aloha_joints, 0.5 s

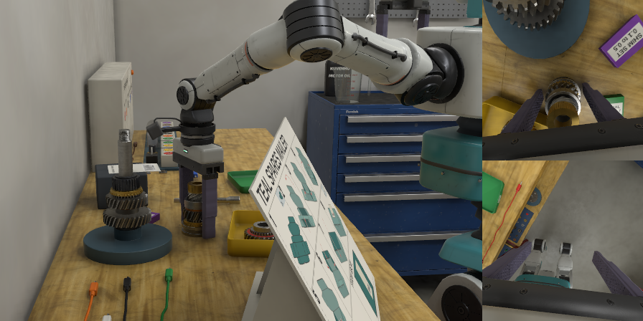R joints 136 22 -99 93 -47 97 -109, 368 -62 314, 0 0 -100, 0 -100 0, 128. L joints 39 114 -65 104 -77 64 80, 255 590 15, 0 0 -100, 100 -3 0, 82. Torso joints 306. Base. Camera -787 1157 426, 82 -52 -23, -54 -84 1
[0.688, 1.985, -1.128, 1.820, -1.338, 1.123, 1.397, 0.64, 2.380, 0.377, -1.723, 1.623, -0.816, 1.693, -1.906, 1.00, 0.306, 0.000, 0.000, 0.000]

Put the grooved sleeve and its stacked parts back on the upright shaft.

[0.717, 1.977, -1.150, 1.821, -1.354, 1.130, 1.403, 0.33, 2.380, 0.376, -1.723, 1.623, -0.816, 1.694, -1.906, 1.00, 0.306, 0.000, 0.000, 0.000]
